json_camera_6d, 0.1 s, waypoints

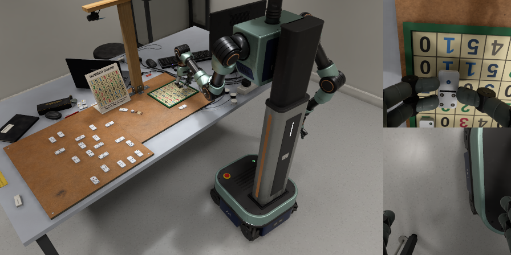R 663 87 1966, 3 77 64, -88 32 -35, 126, tips 0 -75 146, 12 74 147, -12 74 147. L -46 -254 1873, 3 77 64, -73 45 -51, 18, tips 0 19 130, 12 -16 131, -12 -16 131. Base. Camera 1793, -3 -77 -64
{"right": {"position": [0.663, 0.087, 1.966], "rotation": [0.477, 0.553, -0.683, -0.879, 0.323, -0.352], "gripper": 0.126, "thumb": [0.000, -0.075, 0.146], "index": [0.012, 0.074, 0.147], "middle": [-0.012, 0.074, 0.147]}, "left": {"position": [-0.046, -0.254, 1.873], "rotation": [0.684, 0.455, -0.571, -0.729, 0.454, -0.512], "gripper": 0.018, "thumb": [0.000, 0.019, 0.130], "index": [0.012, -0.016, 0.131], "middle": [-0.012, -0.016, 0.131]}, "base": [0.000, 0.000, 0.000]}

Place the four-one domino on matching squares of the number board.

{"right": {"position": [0.663, 0.087, 1.965], "rotation": [0.477, 0.554, -0.683, -0.878, 0.324, -0.351], "gripper": 0.126, "thumb": [0.000, -0.075, 0.146], "index": [0.012, 0.074, 0.147], "middle": [-0.012, 0.074, 0.147]}, "left": {"position": [-0.046, -0.248, 1.878], "rotation": [0.684, 0.454, -0.571, -0.729, 0.454, -0.512], "gripper": 0.003, "thumb": [0.000, 0.015, 0.129], "index": [0.012, -0.013, 0.130], "middle": [-0.012, -0.013, 0.130]}, "base": [0.000, 0.000, 0.000]}
